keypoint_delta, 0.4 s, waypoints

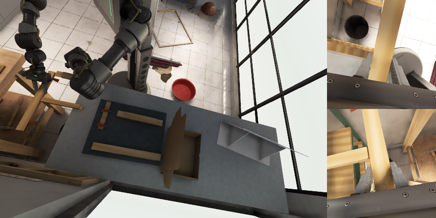R -559 935 456, -9 80 -59, -99 0 14, 40. L -344 932 574, -30 95 5, 15 0 99, 39. Base. Camera 1803, 20 90 39, 98 -21 0

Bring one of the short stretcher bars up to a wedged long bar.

R500500500461499506540499495 L492499502498500489501500509 B500500500
